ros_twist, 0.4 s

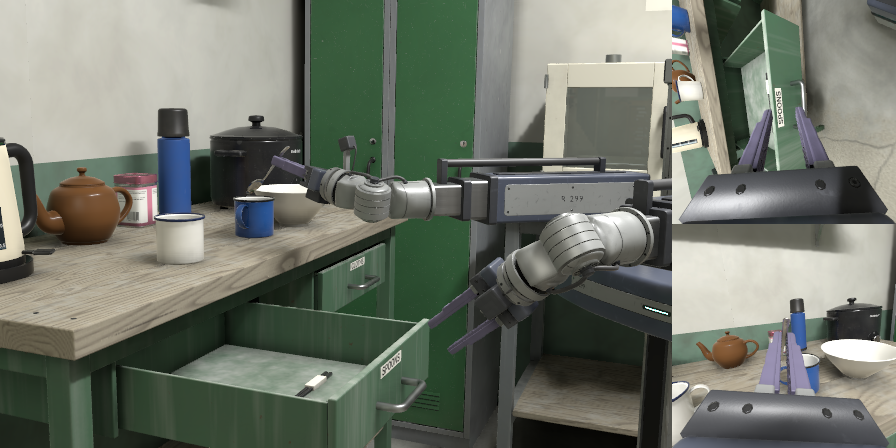R 613 -430 1013, 43 -87 23, -86 -47 -18, 7. L 527 78 806, 30 -71 -64, -48 47 -74, 34. Camera 1054 988 1122, -36 -92 -15, -93 36 1

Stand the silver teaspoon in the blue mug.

right_twist: {linear: {x: -0.015, y: -0.137, z: -0.051}, angular: {x: 0.06, y: 0.44, z: -0.12}}
right_gripper: {position: 0.000}
left_twist: {linear: {x: 0.000, y: 0.000, z: 0.000}, angular: {x: 0.00, y: 0.00, z: 0.00}}
left_gripper: {position: 0.034}
